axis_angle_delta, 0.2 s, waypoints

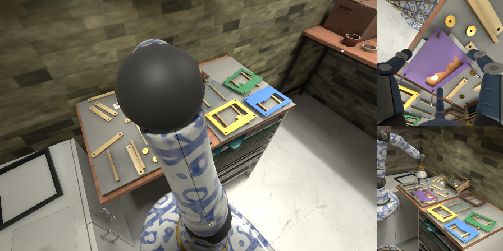R 389 -112 109, 0 -1 -100, 100 6 0, 121, tips 0 -69 147, 59 34 147, -60 34 147. Base. Camera 0 103 663, 50 -40 -77, -63 -78 0

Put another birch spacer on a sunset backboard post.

position: 0.0 0.0 0.1; rotation: -0.87 0.48 0.11 0.6; gripper: 12.0; thumb: 0.0 0.0 0.0; index: 0.0 0.0 0.0; middle: 0.0 0.0 0.0
